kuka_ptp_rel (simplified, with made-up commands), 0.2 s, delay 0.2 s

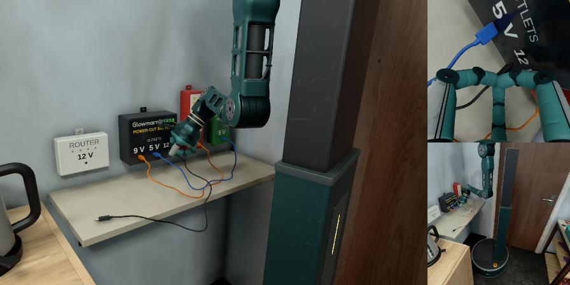R joints 35 -9 103 37 -93 28, 405 -104 88, 61 -13 -78, 19 -93 31, 0, tips 0 -10 137, 4 2 135, -9 5 137. Torso joints 837. Base. Camera -286 631 433, 56 -78 -29, -80 -59 5

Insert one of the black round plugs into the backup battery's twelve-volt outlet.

PTP_REL {A1 -0.21, A2 0.35, A3 -0.32, A4 -0.01, A5 0.09, A6 0.20}
GRIP(12.4)
SET_thumb({thumb_x 0.0, thumb_y 4.0, thumb_z -4.0})
SET_index({index_x -4.0, index_y -2.5, index_z -5.5})
SET_middle({middle_x 5.0, middle_y -3.0, middle_z -6.7})
